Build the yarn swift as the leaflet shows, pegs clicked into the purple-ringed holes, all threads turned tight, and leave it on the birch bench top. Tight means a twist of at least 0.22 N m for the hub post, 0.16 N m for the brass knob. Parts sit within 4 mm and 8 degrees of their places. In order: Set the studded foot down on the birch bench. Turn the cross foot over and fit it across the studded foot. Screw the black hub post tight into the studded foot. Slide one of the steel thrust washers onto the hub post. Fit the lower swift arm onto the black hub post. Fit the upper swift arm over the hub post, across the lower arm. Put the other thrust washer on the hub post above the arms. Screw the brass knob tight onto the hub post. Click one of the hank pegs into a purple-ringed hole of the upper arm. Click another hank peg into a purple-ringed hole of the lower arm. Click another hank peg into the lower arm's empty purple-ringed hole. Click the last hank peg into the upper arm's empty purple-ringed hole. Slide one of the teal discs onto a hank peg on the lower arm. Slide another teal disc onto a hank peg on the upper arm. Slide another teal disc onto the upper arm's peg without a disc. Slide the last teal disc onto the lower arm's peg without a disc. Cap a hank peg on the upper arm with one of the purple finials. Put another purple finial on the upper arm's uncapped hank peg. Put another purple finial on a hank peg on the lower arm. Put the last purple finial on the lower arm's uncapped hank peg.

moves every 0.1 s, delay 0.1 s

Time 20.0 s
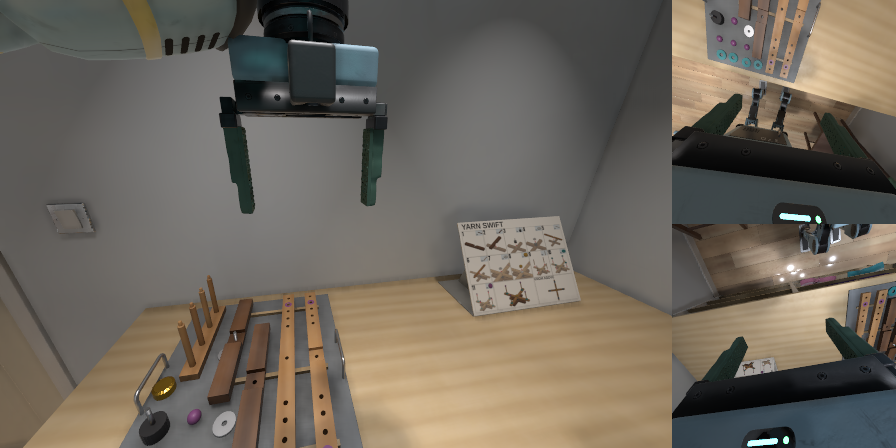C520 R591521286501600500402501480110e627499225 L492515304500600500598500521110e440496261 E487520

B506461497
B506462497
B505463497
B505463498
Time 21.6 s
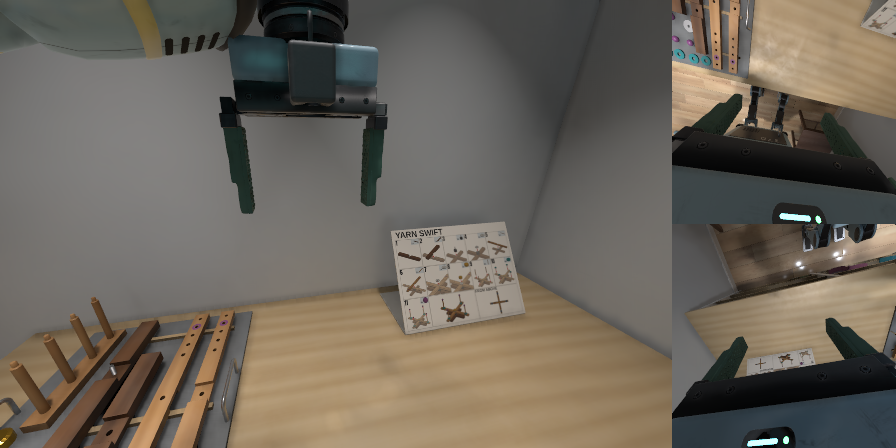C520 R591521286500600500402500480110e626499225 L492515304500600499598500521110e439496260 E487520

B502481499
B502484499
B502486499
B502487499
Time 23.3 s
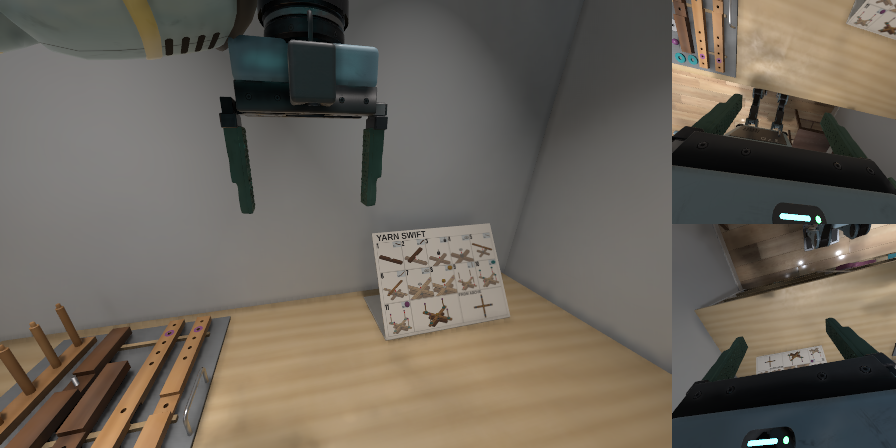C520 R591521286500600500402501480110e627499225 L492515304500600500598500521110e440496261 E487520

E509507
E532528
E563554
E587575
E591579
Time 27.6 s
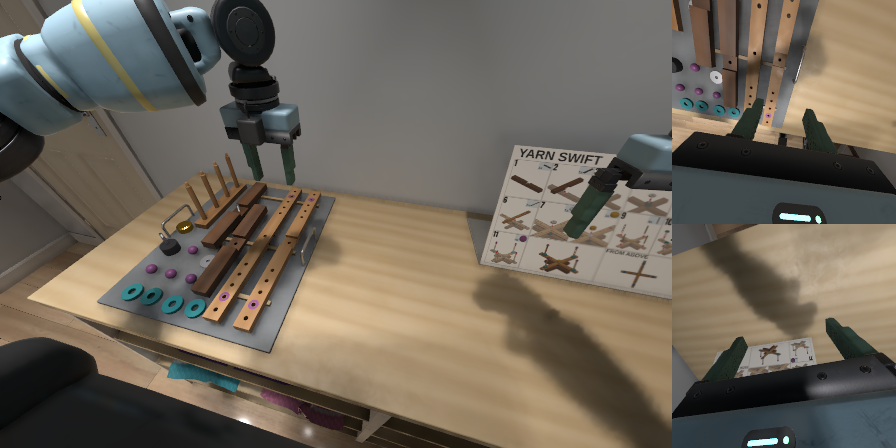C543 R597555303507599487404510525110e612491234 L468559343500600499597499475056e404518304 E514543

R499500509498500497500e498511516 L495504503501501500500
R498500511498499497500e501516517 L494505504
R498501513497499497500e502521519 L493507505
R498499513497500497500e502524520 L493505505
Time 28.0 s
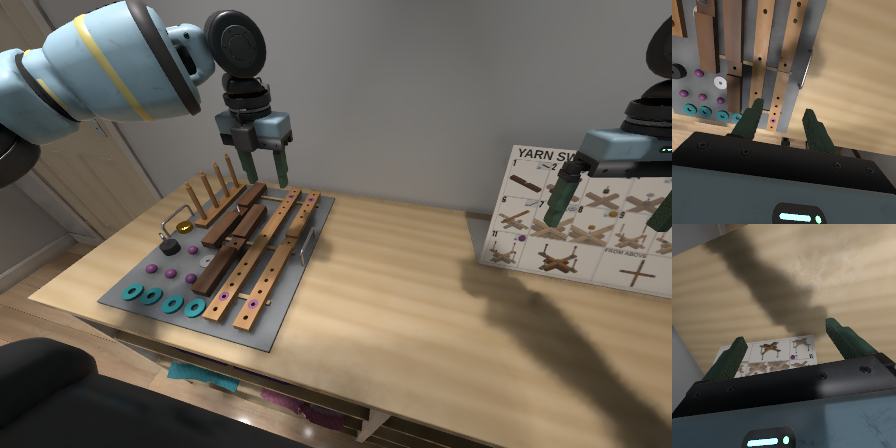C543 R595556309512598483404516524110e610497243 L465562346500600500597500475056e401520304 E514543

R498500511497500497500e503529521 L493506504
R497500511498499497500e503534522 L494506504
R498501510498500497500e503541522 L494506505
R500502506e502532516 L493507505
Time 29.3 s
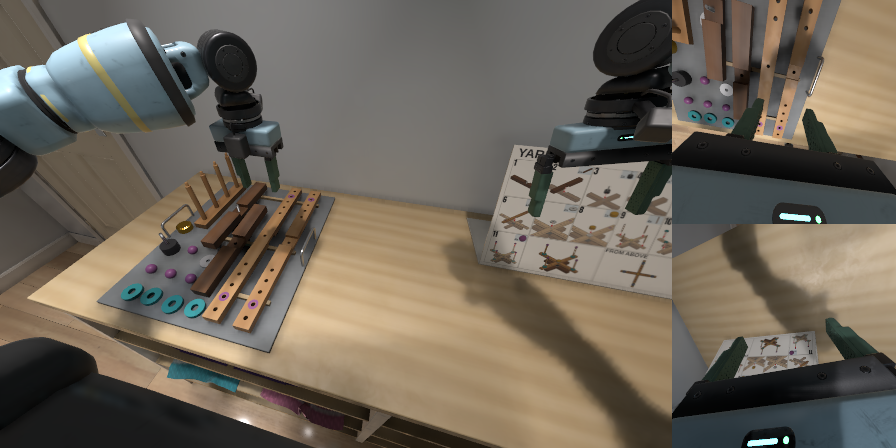C543 R594556315518596478405523523110e612517256 L460566350500600500597500475056e399523304 E514543

R505495498501500498500
R506493497501501498500
R508492496501501497500e502491493
R510491495501501497500e502487491
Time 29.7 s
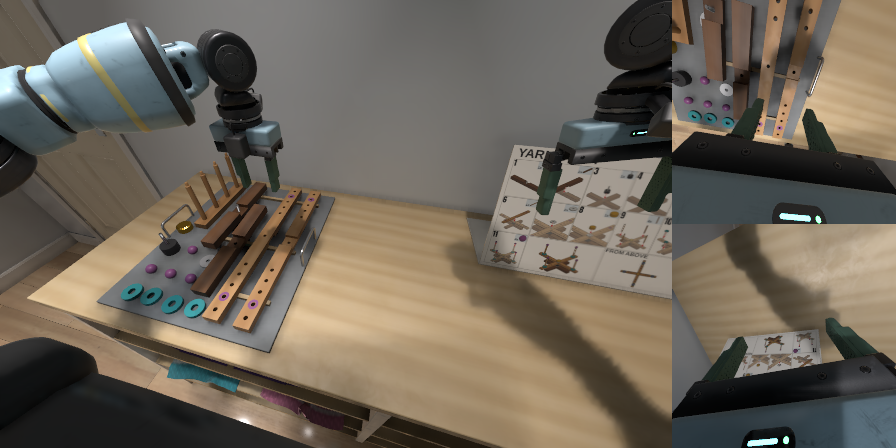C543 R597553314521595478406526524110e612514254 L460566350500600500597500475056e399523304 E514543

R512489494502501497500e504489490
R513488492502501496500e504489490
R514487491502501495500e504488488
R516485490502501495500e504486486
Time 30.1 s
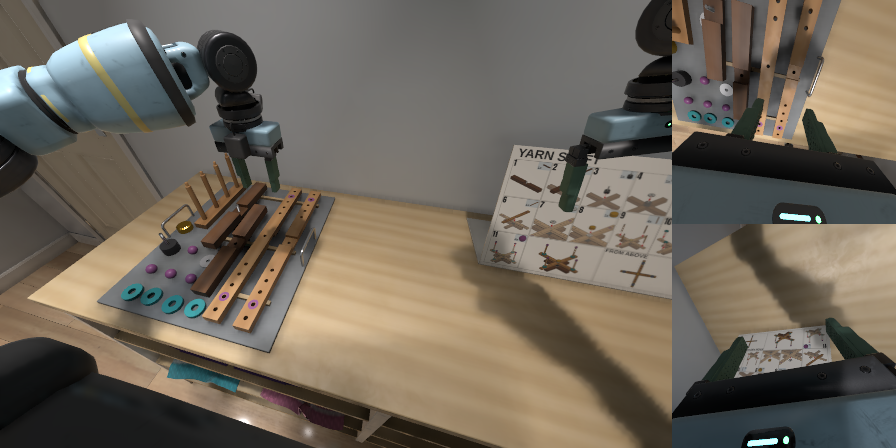C543 R602549311525595481408530525110e614511250 L460567350500600500597500475056e399523304 E514543

R517484488502502495500e504486486
R518483486502502495500e504484483
R520483485501502495500e504485482
R520483483502503495500e505486480
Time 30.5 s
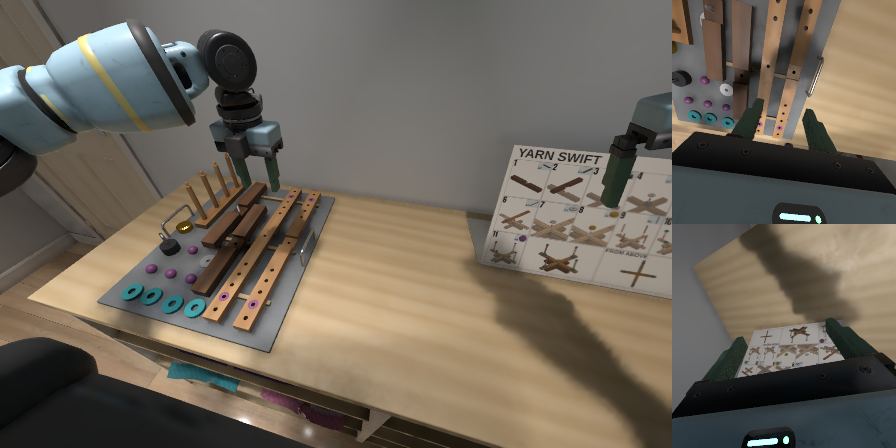C543 R610541305533593483412537529110e616503242 L460566350500600500597500475056e399523304 E514543

R521483481502503495500e506486477
R522483479502503495500e505486475
R522484477502503496500e505487474
R522485475501504496500e505488472
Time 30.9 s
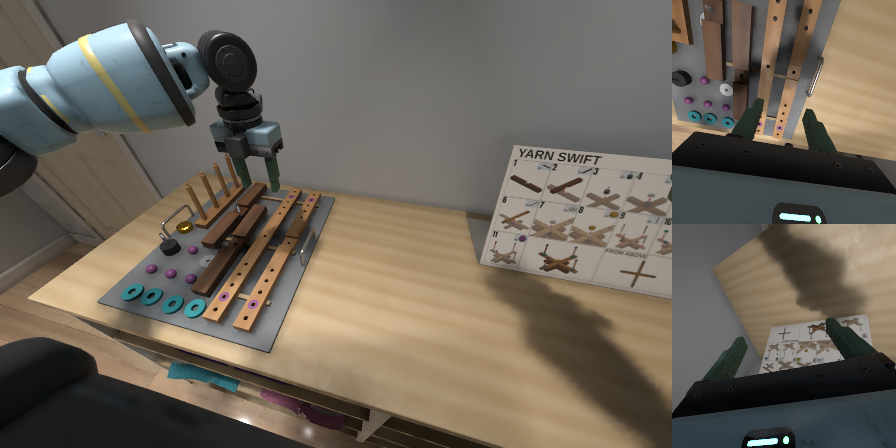C543 R620534296539591484416542534110e618497231 L460567350500600500597500475056e399523304 E514543

R523485473501504497500e505489471
R522487471502504497500e506491469
R522489469502504498500e506493467
R521491469501504498500e505495467
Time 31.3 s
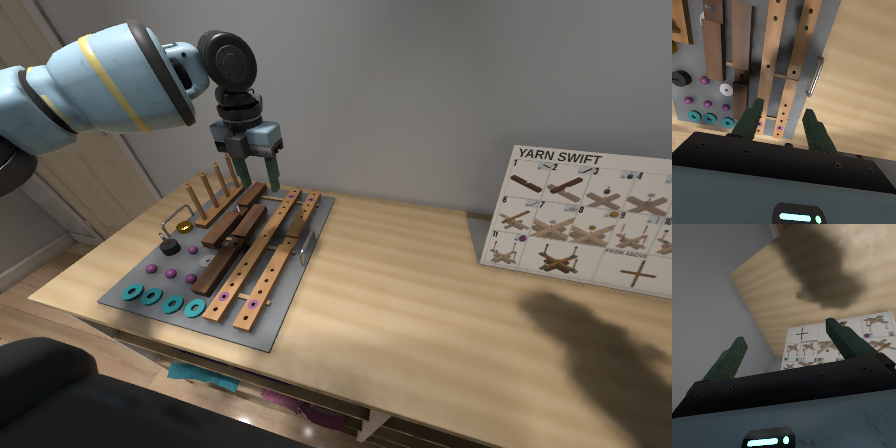C543 R628528285541590484420544540110e620494221 L460567350500600500597500475056e399523304 E514543

R520495468501504499500e505498467
R518497467501504500500e505500466
R517500467501503501500e505502466
R515503467501503502500e505505466
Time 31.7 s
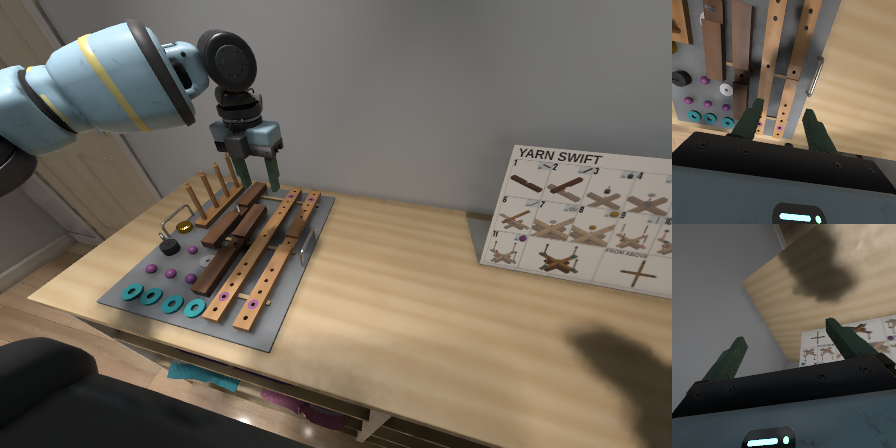C543 R638526269541590483423544546110e623493202 L460566350500600500597500475056e399523304 E514543

R513506468501503503500e505507467
R512509469502502503500e506510468
R511512471502503504500e506513469
R510515473502504505500e506516472
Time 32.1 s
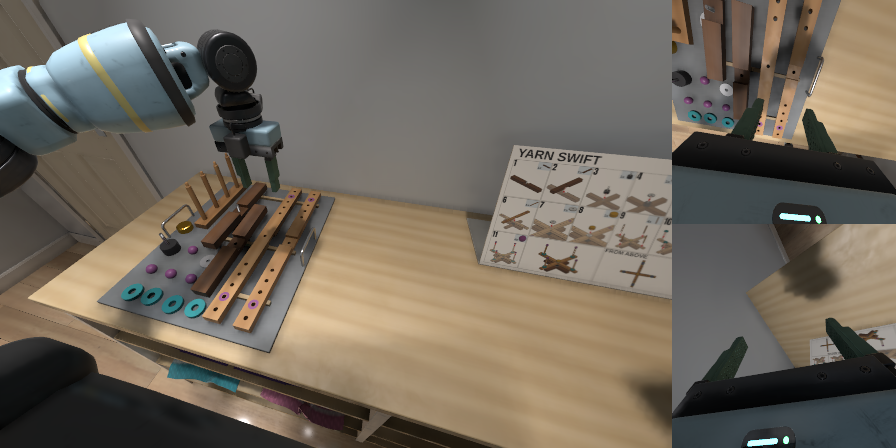C543 R643530255536592485423539550110e626498188 L460567350500600500597500475056e399523304 E514543

R509517475503504506500e506518475
R508519478503504507500e506521476
R506521481503504507500e506522480
R504523485503504508500e507524483
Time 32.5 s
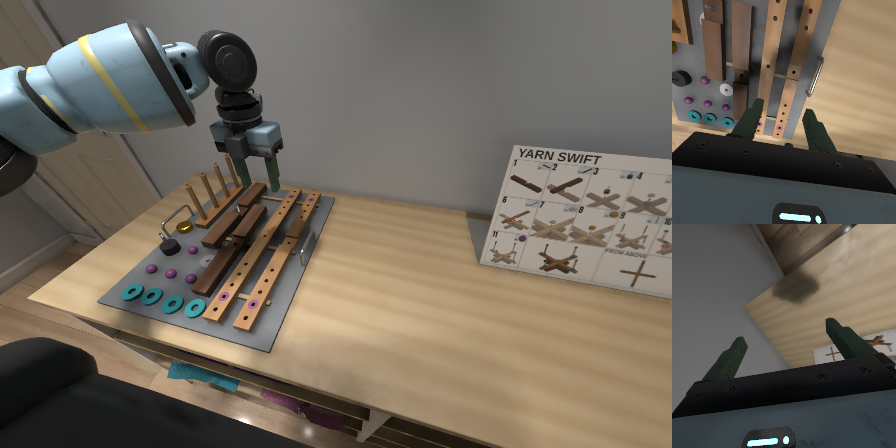C543 R646538245526596487423528557110e628507178 L460566350500600500597500475056e399523304 E514543

R501524489503503508500e507524486
R498525493503502508500
R496525497503501508500
R494524500503500508500e507527495
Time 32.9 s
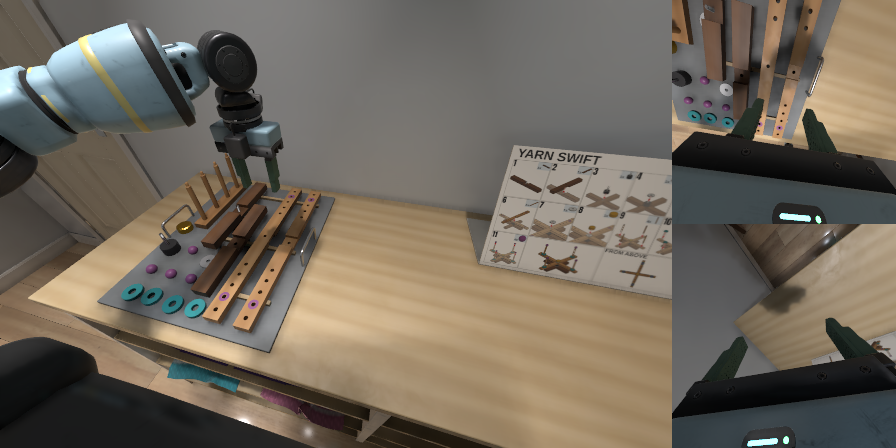C543 R646549242514599492422516561110e631518173 L460567350500600500597500475056e399523304 E514543

R492523503503499507500e507527498
R490522506503498507500e506524500
R488520508502497507500e506522503
R485518511502496506500e507523508
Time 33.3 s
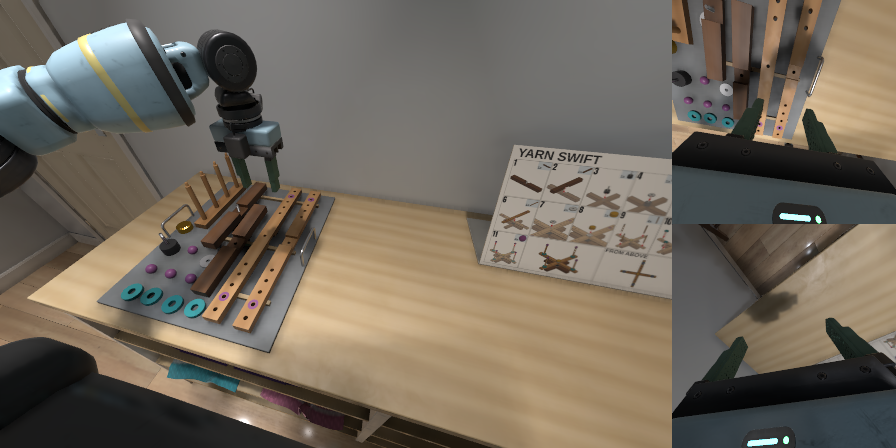C543 R643557243504600496420506559110e633526172 L460566350500600500597500475056e399523304 E514543

R484517513502496505500e506519510
R484514514502496505500e505516510
R483512514502495504500e506517513
R483510515502494504500
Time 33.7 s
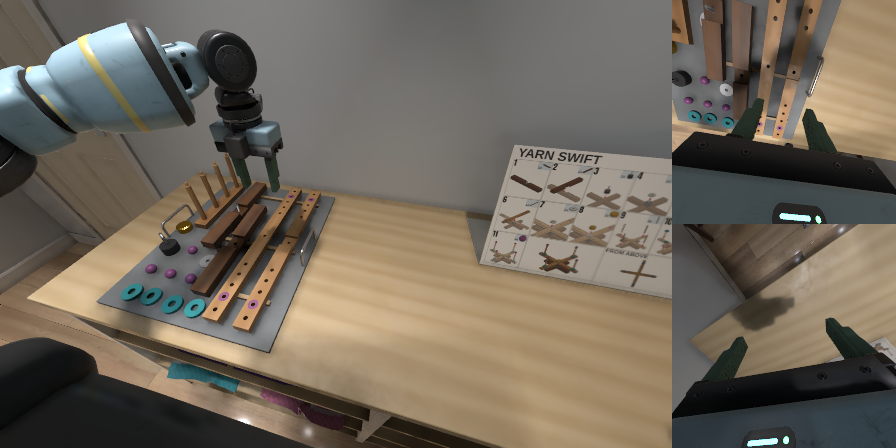C543 R636564249496600499416497555110e636534176 L460566349500600500597500475056e399523304 E514543

R483508516501494503500
R482507515500494502500
R482504515501494501500
R483503514501494501500
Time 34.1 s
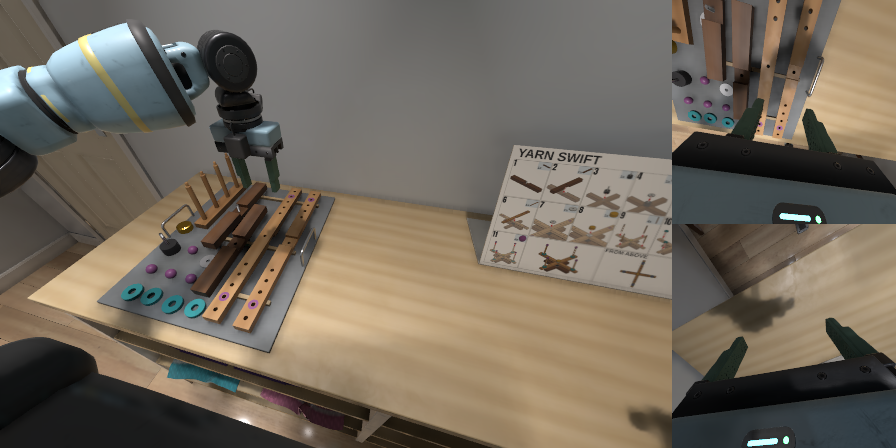C543 R629568255493600500412493547110e638539182 L460567350500600500597500475056e399523304 E514543

R484502513501494501500
R484501512501494500500
R485500511501495499500
R486499510500495499500
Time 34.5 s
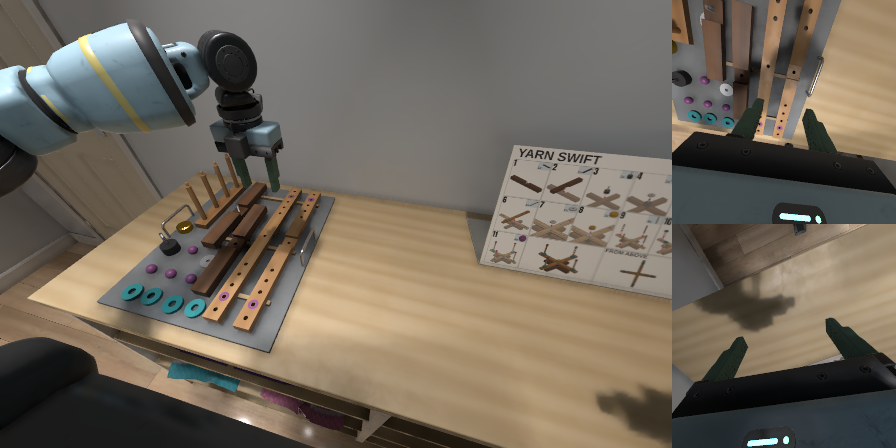C543 R621569262492600501408493538110e639543191 L460567350500600500597500475056e399523304 E514543

R488499509500495499500
R489499508500495498500
R489498507500496498500e501494511
R490497507500497498500
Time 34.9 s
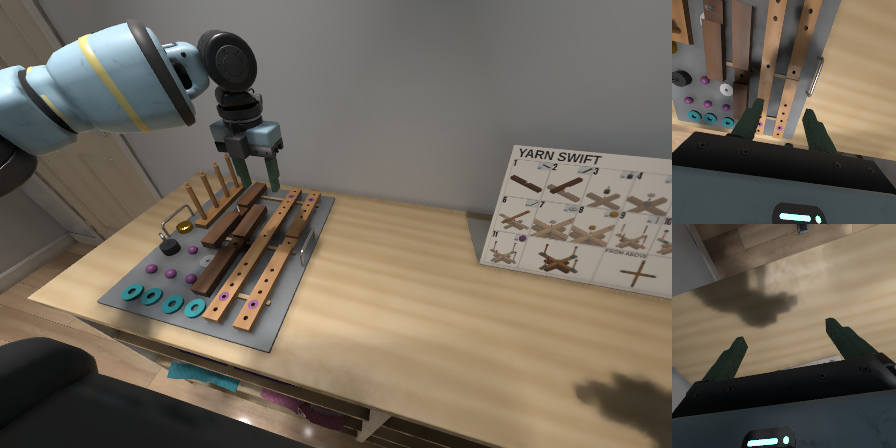C543 R616568265495600500405495531110e639544198 L460567350500600500597500475056e399523304 E514543

R491497506500497498500
R492499504500497498500
R494498504500497498500
R495498503500497499500
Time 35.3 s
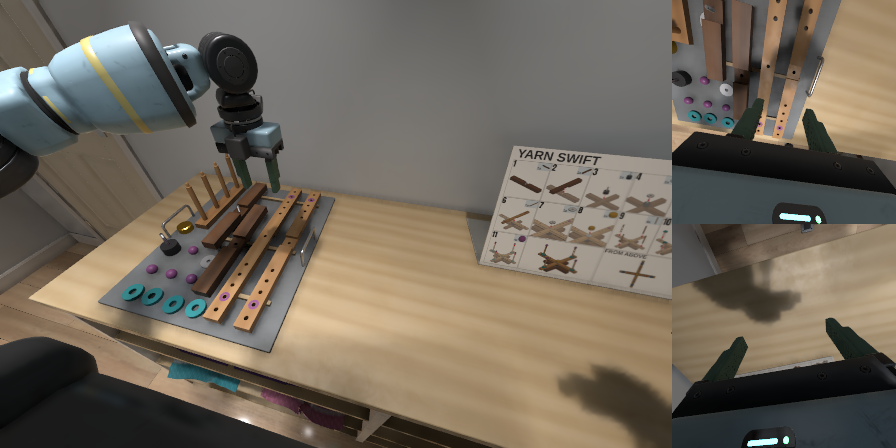C543 R612568268498600500404498527110e639544203 L460567350500600500597500475056e399523304 E514543

R495498503500498499500
R496499502500498498500
R497499502e501487499
R498499501
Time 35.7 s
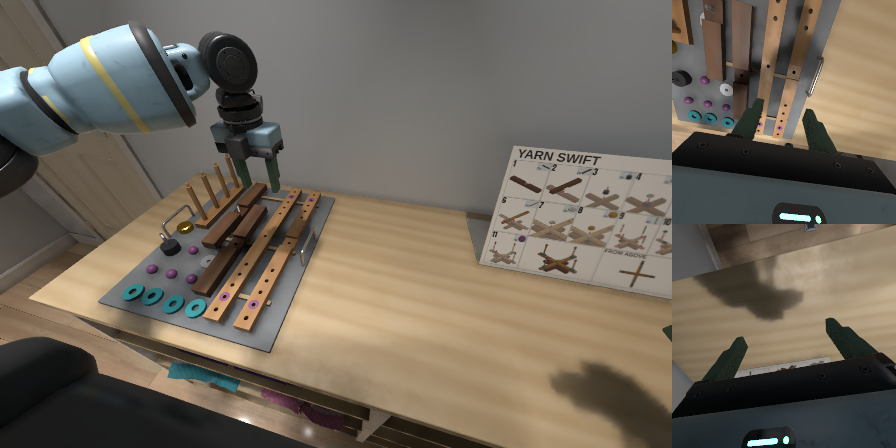C543 R611567269500600500403500524110e639542205 L460567350500600500597500475056e399523304 E514543

R499498500500500500500
hold
hold
hold
